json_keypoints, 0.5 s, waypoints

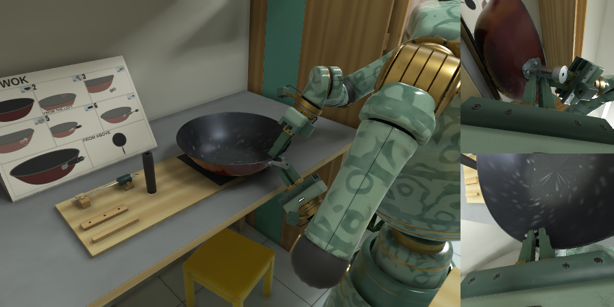R 363 134 99, 36 42 -84, 9 -91 -41, 9. L 344 137 75, 81 -21 56, -59 -25 76, 7. Base. Camera 24 830 537, 49 -71 -50, -82 -57 1
{"right": {"points": [320.5, 83.8, 199.6, 362.2, 146.7, 105.2, 364.7, 120.8, 93.4]}, "left": {"points": [247.5, 162.3, 8.3, 336.1, 133.9, 85.3, 352.2, 140.8, 64.5]}, "base": [0.0, 0.0, 0.000]}

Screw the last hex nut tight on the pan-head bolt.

{"right": {"points": [320.3, 83.8, 199.3, 361.7, 145.8, 104.4, 364.0, 122.0, 93.5]}, "left": {"points": [245.8, 162.1, 11.2, 331.8, 143.2, 95.4, 352.9, 131.4, 60.7]}, "base": [-0.2, 0.0, 0.000]}
